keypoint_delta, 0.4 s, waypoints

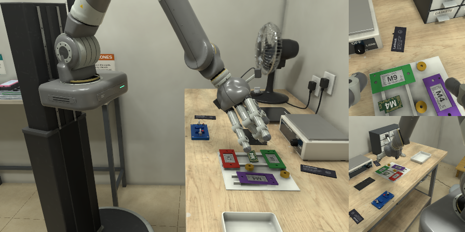R 259 327 715, 65 72 -24, -35 0 -94, 112, tips 0 -69 176, 30 125 157, 0 67 178, -30 125 157. Camera 459, 0 38 93, 100 1 0

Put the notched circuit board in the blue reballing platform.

R503501486460514518525513559t500514500i500500500m500484500r500500500
